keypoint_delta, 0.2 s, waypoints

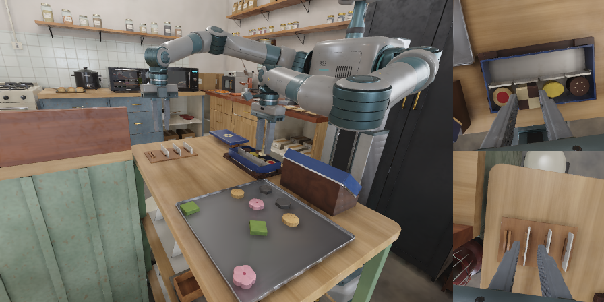R -248 232 856, 0 100 0, 86 0 52, 30. L 150 276 774, 0 100 0, -52 0 85, 37. Base. Camera 345, 2 35 94, 100 -5 0

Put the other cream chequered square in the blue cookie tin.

R500500500500500500500500500 L500501501503501497498501504 B500500500
